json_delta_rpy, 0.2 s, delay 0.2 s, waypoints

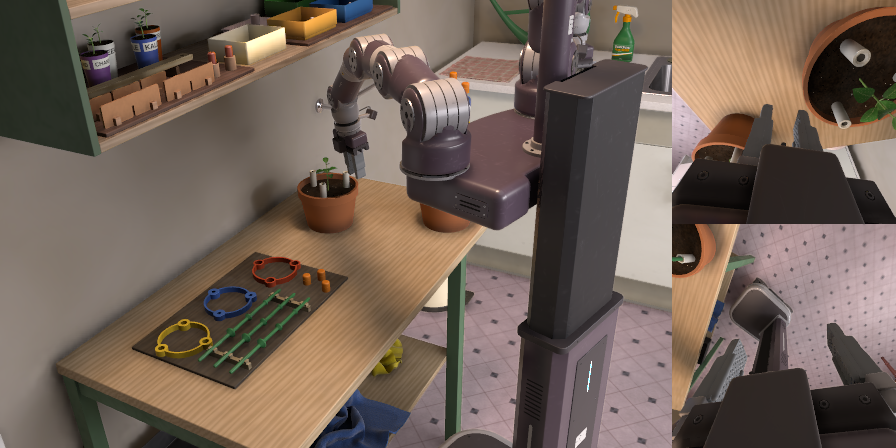R 131 -406 401, 0 0 -100, -58 -82 0, 94. L 548 -86 195, -2 -15 -99, 98 -20 1, 27. Base. Camera -712 1148 977, 65 -59 -47, -69 -72 -6

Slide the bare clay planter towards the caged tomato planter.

{"right": {"position": {"x": -0.4, "y": 0.5, "z": 0.2}}, "left": {"position": {"x": 20.8, "y": -4.6, "z": -4.8}, "rotation": {"roll": -12.6, "pitch": 2.6, "yaw": 10.4}}, "base": {"forward": 0.0, "left": -0.1, "turn_left": 0.0}}
